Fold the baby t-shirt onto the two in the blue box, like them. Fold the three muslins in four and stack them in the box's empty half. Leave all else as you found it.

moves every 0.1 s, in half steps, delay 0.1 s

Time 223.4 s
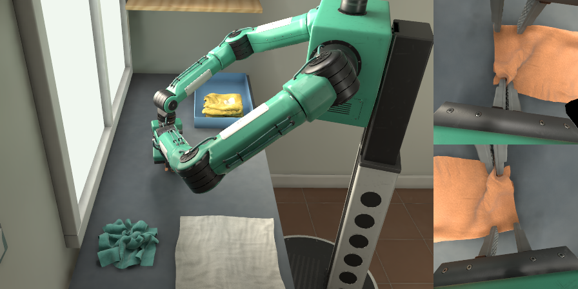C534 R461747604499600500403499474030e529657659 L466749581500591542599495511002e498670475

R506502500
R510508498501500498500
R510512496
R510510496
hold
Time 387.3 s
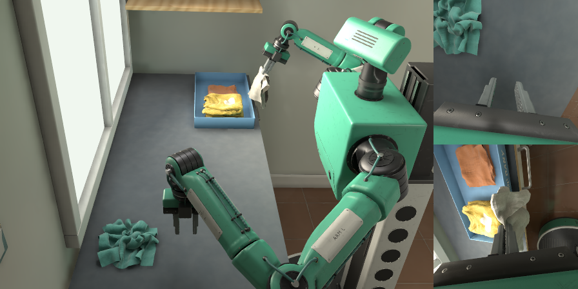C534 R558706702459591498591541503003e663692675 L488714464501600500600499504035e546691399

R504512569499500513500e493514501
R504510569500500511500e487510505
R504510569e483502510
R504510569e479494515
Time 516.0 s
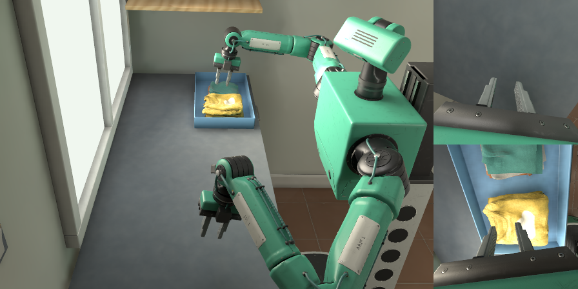C534 R512716692484599499599516504035e615674695 L504714462476597499596524512035e562691387

R500476416500500485500
R500478416500500489500
R500480416499500491500
R500482416499500491500
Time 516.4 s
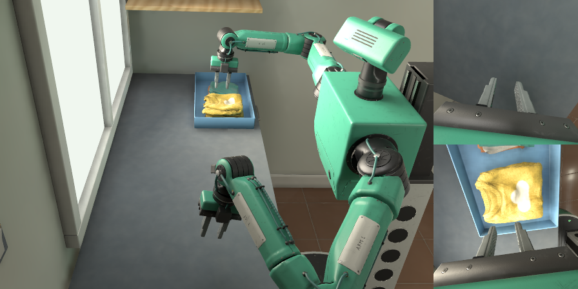C534 R512711674494600500600506504035e607670695 L504714462476597499596524512035e562691386

R500482416499500493500
R499482415500498496500
R500482416500498496500
R501484414e451476493
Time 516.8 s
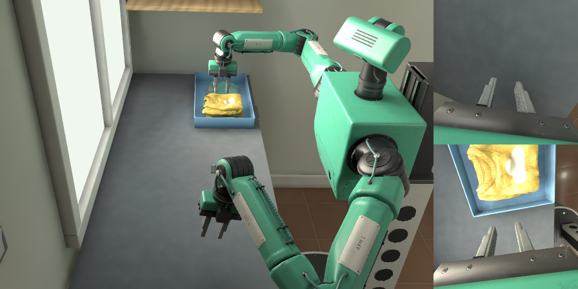C534 R512708655499600500600501504035e598667695 L505714462476597499596524512035e563691386

R501484414e452472491 Le500496500
R500484416
R500484416500498500500
R501488414
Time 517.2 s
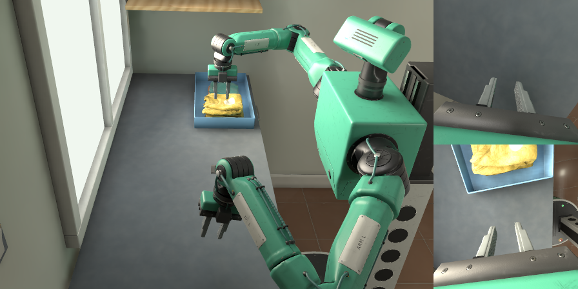C534 R512705637500600500600500504035e588662693 L505714462476597499596524513035e563690386

R502488418498496499500
R502488434
R500492452500498500500e463476485
R502496475
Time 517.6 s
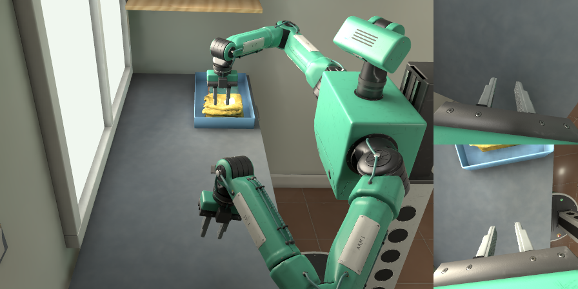C534 R512703621500600500600500507035e576657690 L504714461476597499596524512035e563690386

hold
hold
hold
hold
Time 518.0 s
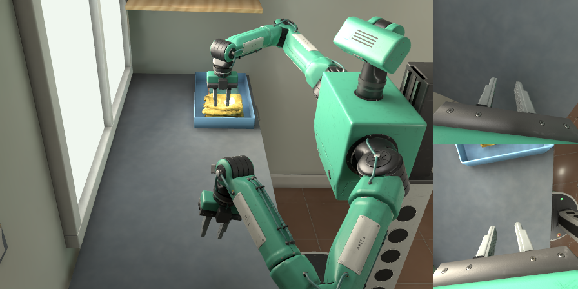C534 R512703619500600500600500507035e574655689 L505714462476597499596524512035e563691386

hold
R501498498
R500500500
R500500500
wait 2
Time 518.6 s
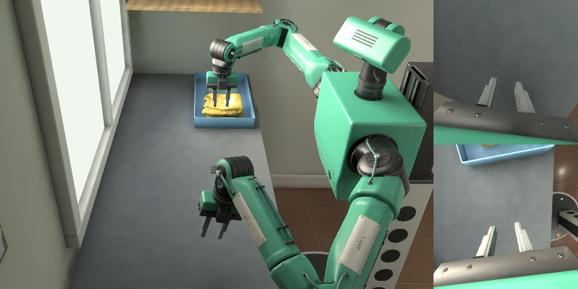C534 R511703619500600500600500507035e574655688 L505714461476597499596524513035e563691386

hold
hold
hold
hold
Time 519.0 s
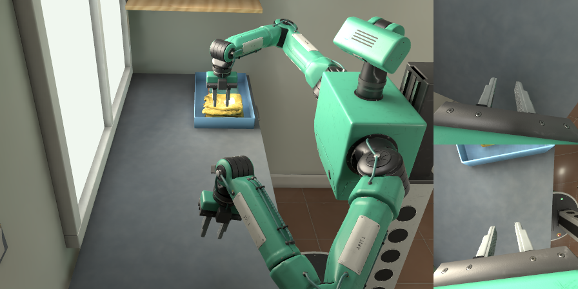C534 R511703619500600500600500507035e574655688 L505714461476597499596524512035e563691386

hold
hold
hold
hold
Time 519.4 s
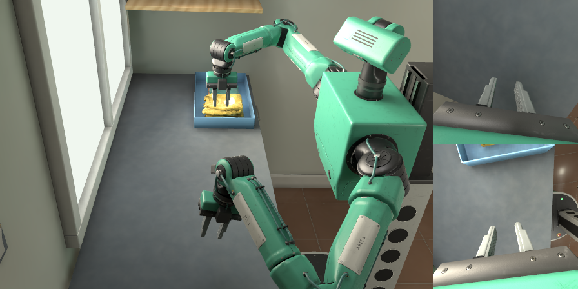C534 R511703619500600500600500507035e574655688 L505714462476597499596524512035e563691386

done
